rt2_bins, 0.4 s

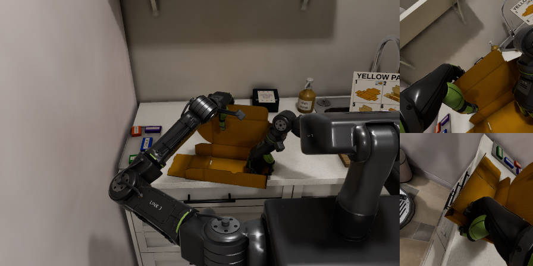R 537 51 939, -6 -24 -97, 21 95 -25, 32, tips 15 27 124, 21 72 126, 4 76 125, -13 69 121, -28 72 109. L 596 182 1153, 44 -16 -88, -82 32 -47, 80, tips 15 1 124, 20 -94 125, 4 -94 125, -12 -95 122, -28 -96 107. Base. Camera -368 249 1744, 82 2 -56, 0 -100 -4

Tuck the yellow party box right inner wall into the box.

0 128 125 128 128 128 128 226 129 132 127 127 125 127 128 125 127 128 126 127 128 126 128 128 128 128 128 128 128 43 128 128 128 129 128 129 128 128 128 128 128 128 128 128 128 128 128 128
